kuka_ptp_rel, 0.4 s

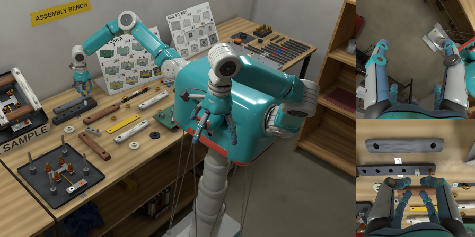R joints 20 116 -65 84 -53 55 14, 228 -721 123, -1 0 -100, -70 71 1, 29, tips 0 -21 123, 21 0 123, 0 21 123, -21 0 123. L joints 139 54 -102 59 -47 115 -54, 433 236 576, 1 0 -100, 0 -100 0, 126, tips 0 73 123, 73 0 123, 0 -73 123, -73 0 123. Torso joints 518. Base. Camera 1116 693 1240, -60 -51 -62, -69 72 6

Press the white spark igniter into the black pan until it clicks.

R: PTP_REL {A1 -0.20, A2 0.00, A3 -0.54, A4 -0.74, A5 0.64, A6 -0.25, A7 -1.89}
R: GRIP(29.6)
L: PTP_REL {A1 0.03, A2 -0.01, A3 0.01, A4 0.04, A5 0.02, A6 0.00, A7 0.06}
